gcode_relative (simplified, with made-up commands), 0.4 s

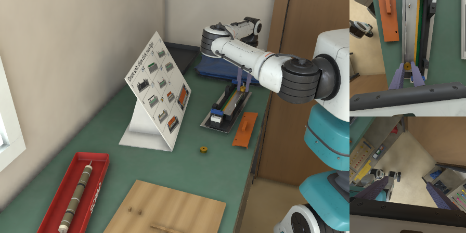R 290 -331 321, 0 0 -100, 0 -100 0, 128. L 543 120 66, 0 0 -100, 52 86 0, 22. Base. Camera -620 752 782, 80 -24 -55, -28 -96 1

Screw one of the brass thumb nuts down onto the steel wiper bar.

T2 G91 G1 X0.0 Y0.3 Z-0.3 A-0.1 B-0.1 C-5.6 S37.3
